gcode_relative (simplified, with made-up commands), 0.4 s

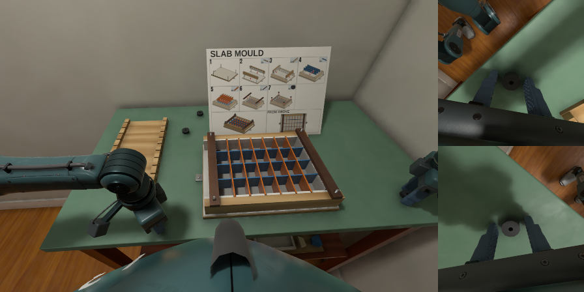R 396 -509 15, 0 0 -100, -82 58 0, 44. L 289 174 15, 0 1 -100, 74 67 0, 42. Base. Head 3 46. Camera 110 4 477, 70 3 -72, 5 -100 0

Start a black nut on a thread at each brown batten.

T1 G91 G1 X0.8 Y0.0 Z-0.2 A0.0 B0.0 C0.0 S0.0
T2 G91 G1 X0.4 Y-0.1 Z-0.4 A0.0 B0.0 C0.0 S0.0
